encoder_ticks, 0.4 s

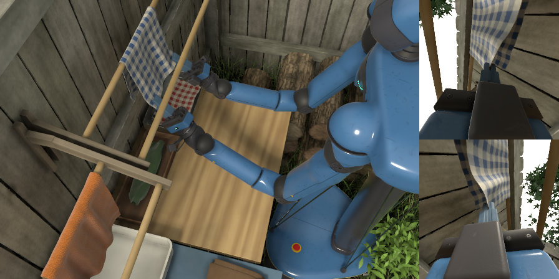R joints -20 24 83 0 28 -99, 694 10 429, 67 24 70, -70 -10 70, 2. L joints -1 13 100 -1 22 -96, 663 200 436, 70 -2 71, 71 10 -70, 2. Torso joints 667. Base. Camera 152 812 1423, 25 -47 -85, -91 -41 -5
1818,2322,2993,2052,2363,923,2,2031,2201,3184,2042,2298,953,2,667,0,0,2048

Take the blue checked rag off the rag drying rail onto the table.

1811,2215,3146,2045,2253,932,0,2023,2099,3301,2038,2223,960,0,667,0,0,2048
